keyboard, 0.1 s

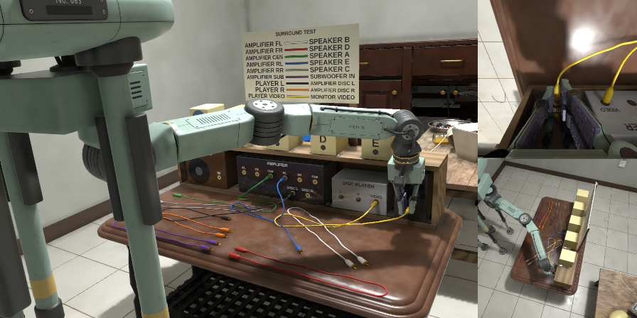R 429 493 1106, 12 97 20, -83 0 55, 10. Base. Camera 562, -2 28 96, 100 8 0

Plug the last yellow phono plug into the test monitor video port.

> d1 f1 w1 x10
